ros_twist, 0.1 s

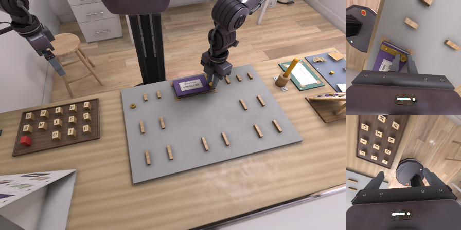R 350 -284 184, 0 0 -100, -76 -65 0, 110. L 352 284 55, 1 0 -100, 82 57 1, 19. Base. Camera 871 122 629, -54 0 -84, 3 100 -2

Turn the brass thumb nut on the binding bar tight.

right_twist: {linear: {x: 0.000, y: 0.000, z: 0.000}, angular: {x: 0.00, y: 0.00, z: 0.00}}
right_gripper: {position: 0.110}
left_twist: {linear: {x: 0.000, y: 0.000, z: 0.000}, angular: {x: 0.02, y: -0.03, z: -1.85}}
left_gripper: {position: 0.013}
cmd_vel: {linear: {x: 0.000, y: 0.000}, angular: {z: 0.00}}
